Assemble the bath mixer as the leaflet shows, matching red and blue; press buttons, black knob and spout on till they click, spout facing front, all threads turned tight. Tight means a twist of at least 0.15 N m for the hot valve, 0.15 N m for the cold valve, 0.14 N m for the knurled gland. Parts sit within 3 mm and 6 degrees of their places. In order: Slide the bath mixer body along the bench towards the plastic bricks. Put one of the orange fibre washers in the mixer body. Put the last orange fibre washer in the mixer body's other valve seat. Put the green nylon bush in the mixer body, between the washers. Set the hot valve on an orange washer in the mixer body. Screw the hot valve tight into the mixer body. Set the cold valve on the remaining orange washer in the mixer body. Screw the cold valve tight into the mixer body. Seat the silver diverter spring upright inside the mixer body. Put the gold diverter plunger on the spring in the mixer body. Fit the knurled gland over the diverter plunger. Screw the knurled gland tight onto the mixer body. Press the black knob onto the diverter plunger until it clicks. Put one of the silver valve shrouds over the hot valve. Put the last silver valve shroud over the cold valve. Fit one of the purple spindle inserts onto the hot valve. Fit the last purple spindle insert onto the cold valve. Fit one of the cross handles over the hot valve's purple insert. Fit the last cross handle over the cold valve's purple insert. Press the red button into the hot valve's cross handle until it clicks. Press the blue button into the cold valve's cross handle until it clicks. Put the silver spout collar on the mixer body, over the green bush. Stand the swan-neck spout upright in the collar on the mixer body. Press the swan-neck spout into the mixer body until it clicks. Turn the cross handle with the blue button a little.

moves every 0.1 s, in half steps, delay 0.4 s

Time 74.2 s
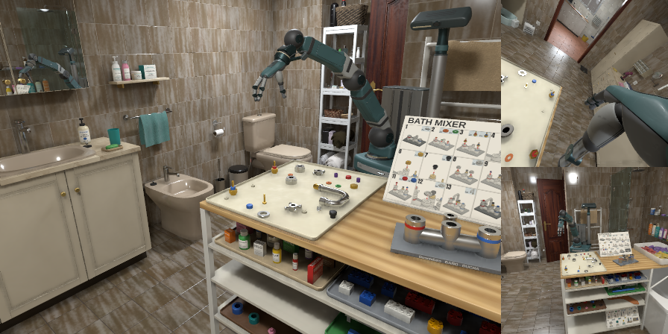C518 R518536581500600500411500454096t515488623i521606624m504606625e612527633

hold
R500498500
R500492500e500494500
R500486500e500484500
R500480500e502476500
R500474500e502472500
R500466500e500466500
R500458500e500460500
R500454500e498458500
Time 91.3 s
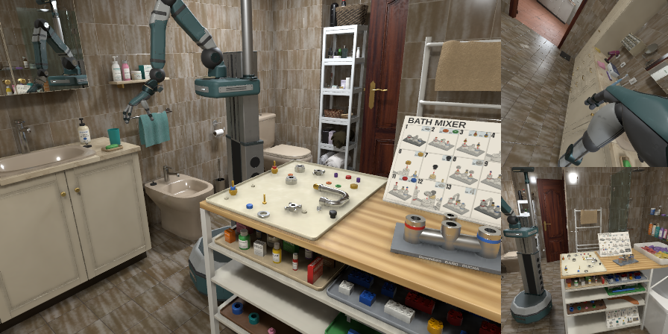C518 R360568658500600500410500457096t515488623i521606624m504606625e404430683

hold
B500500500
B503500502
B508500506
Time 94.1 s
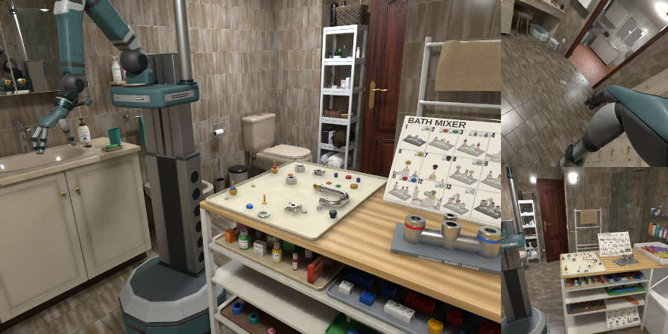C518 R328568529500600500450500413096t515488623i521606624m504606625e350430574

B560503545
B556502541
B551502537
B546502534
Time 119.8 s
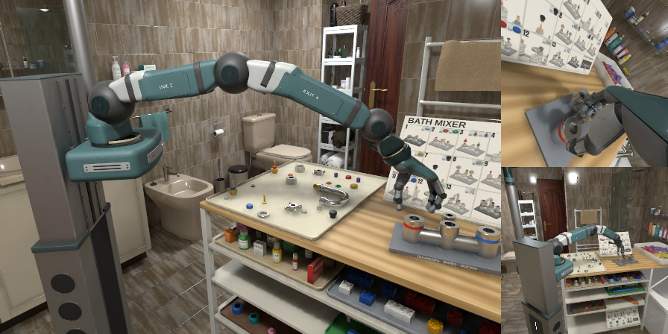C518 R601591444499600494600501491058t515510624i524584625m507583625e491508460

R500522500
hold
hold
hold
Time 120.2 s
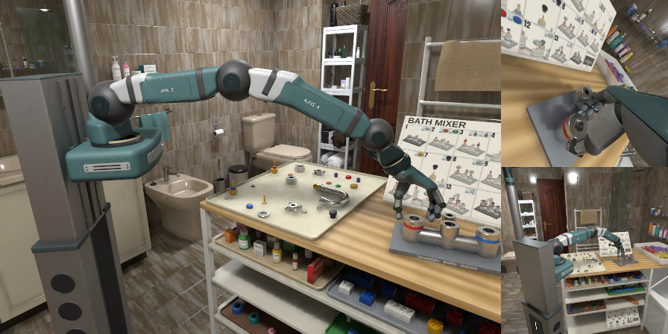C518 R601598443499600494600501491058t515510624i524584625m507583625e492512459

Rt500506500i500495500m500495500
hold
Ri500495500m500495500
Rt500504500i500495500m500495500
Rt500504500i500495500m500495500
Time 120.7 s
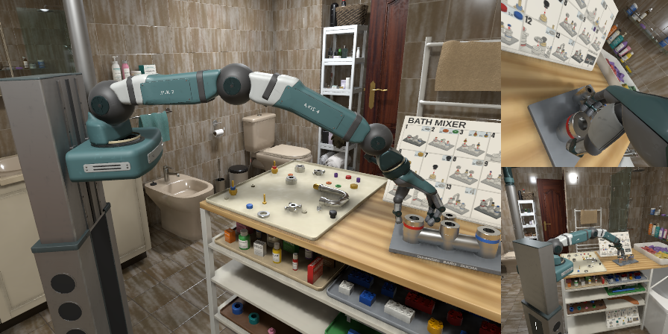C518 R601600443499600494600501491058t515510624i524584625m507583625e492514459

Ri500495500m500495500
Rt500504500i500495500m500495500
Rt500499500i500495500m500499500
R500500500t501507499i499497500m500496499
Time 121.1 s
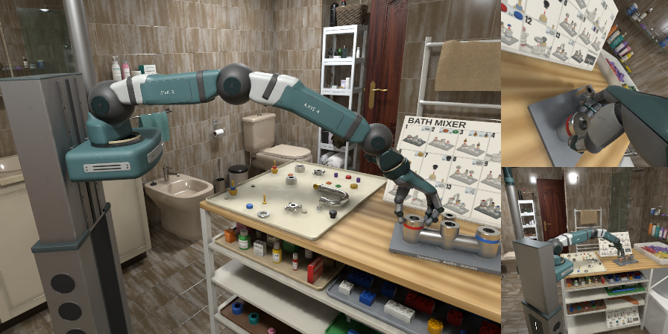C518 R601600443499600494600501491045t515517624i524577625m506576625e492514459

Rt502524494i498490498m499489496
Rt504539487i498482495m499481493
Rt504541484i498480494m499479492
Rt505542483i498478493m499478491
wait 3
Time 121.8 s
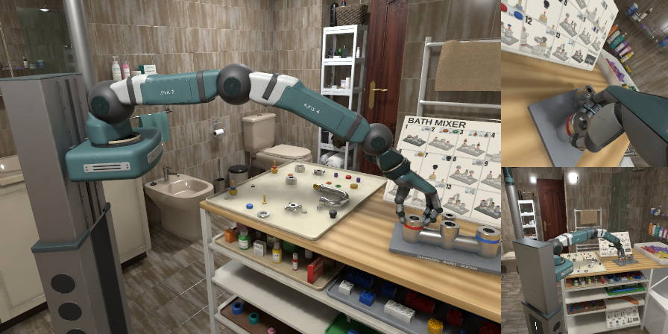C518 R601600443499600494600501491036t515521624i524572625m506572625e492514459

hold
R488500501500502498500
R474500503502504498500
R463500506504506500500
R455500508504506500500
R449500509504506502500
R443500510506506505500t505531486m501469490
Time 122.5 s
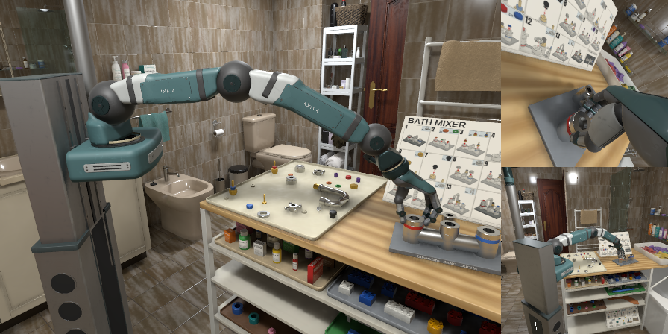C518 R601600443500600495599500490035t515523624i525574625m505574625e492513459

R440500514506506505500
R438500516506506505500
R438500516506504505500
R440502514506504505500
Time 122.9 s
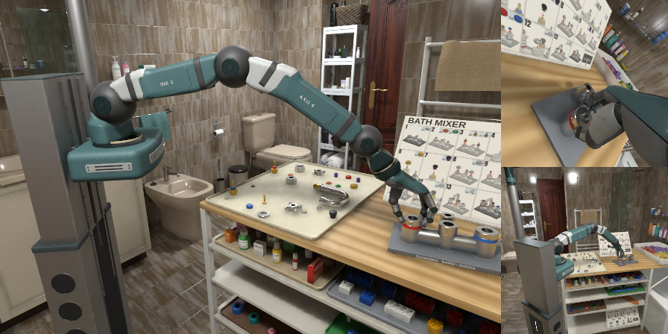C518 R597599444502600497599498486034t515535621i527585626m503583627e490504459

R440502514506506505500
R440502514505506507500
R438502514505506507500
R438502514506506505500
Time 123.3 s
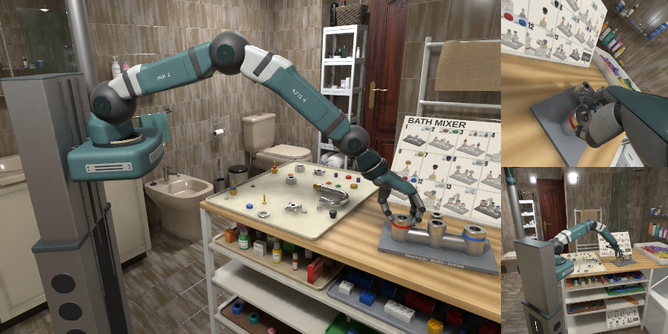C518 R590599445503600500598497482033t514537621i528586626m504585627e488496460

R436502516506506505500
R436502516506506505500
R436502516505506507500
R436502514506506505500
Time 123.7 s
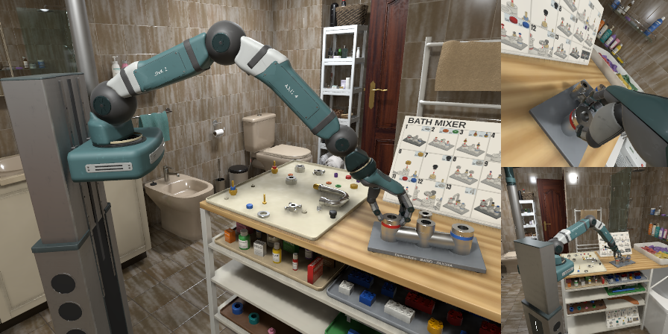C518 R583599446503600503597497478033t513538621i528586626m504586627e486490460

R436502514506506505500
R440502514506506505500
R451502511505504507500
hold
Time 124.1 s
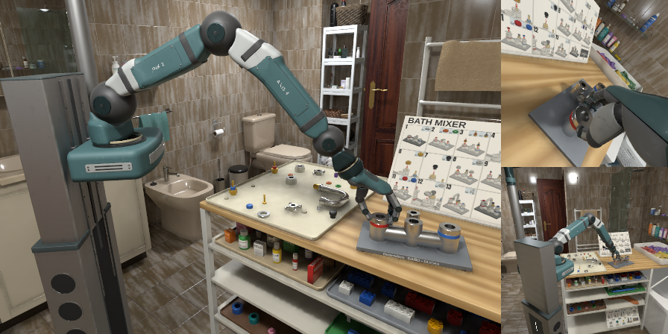C518 R576599448504600506597498474033t512538620i529586626m505587627e483485460

hold
hold
hold
hold
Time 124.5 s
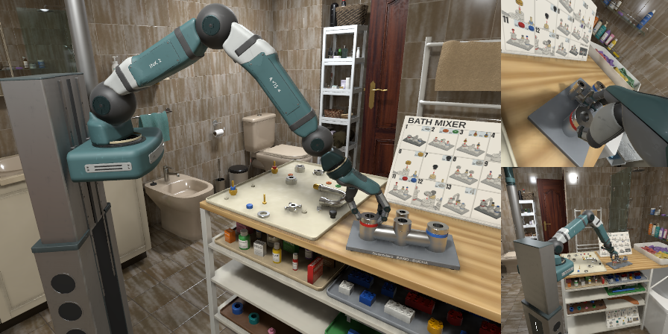C518 R570599449504600507596498471033t511538620i529586626m505587627e481481460

R465504511
R454504514
R444504517
R442502518
R458502514501498506500
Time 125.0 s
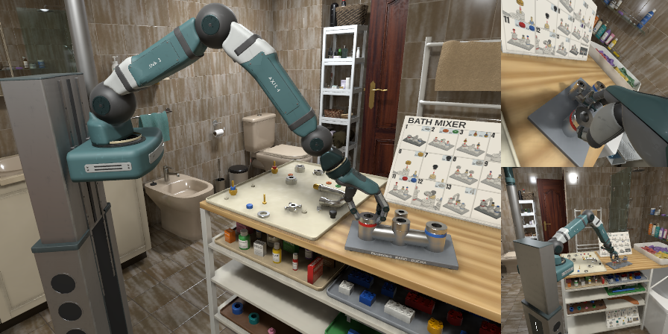C518 R570599449504600508596498471033t511538621i529585626m505587627e481481460

R485504507499496506500
R506504503497494506500
R514504499497496506500
R510504501t508529486i494469493
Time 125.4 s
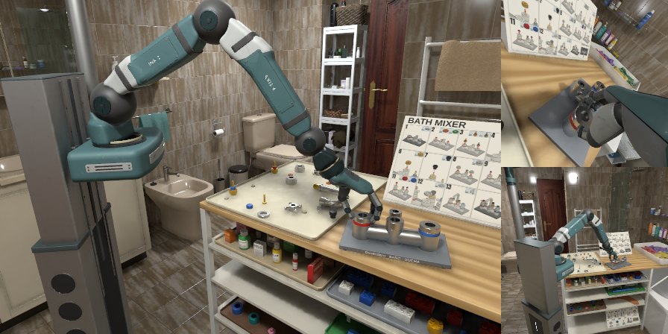C518 R566599450504600508596498471033t511539620i529586626m505588627e480478461

Rt508533485i494474494m501473491
hold
R498504502500500500500
Rt508536484
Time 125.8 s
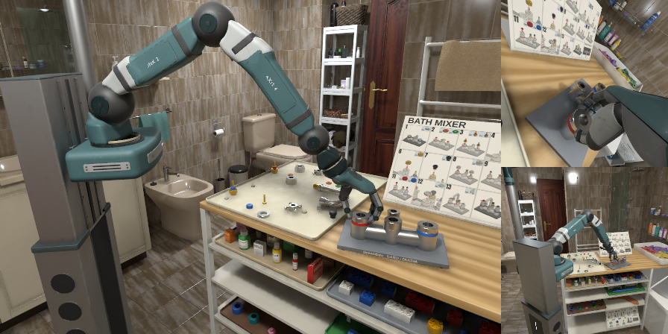C518 R568599450502600506597500475033t511529622i527577626m504578627e481480461

hold
Rt506528489i496481496m501481494
Rt502510497i499494499m501493498
Rt500499500i500501500m500501500
Rt500497500i500503500m500503500
R500504502t500495500i500505500m500504500
Rt503483501i498510499m501510499
Ri498507499m502509498
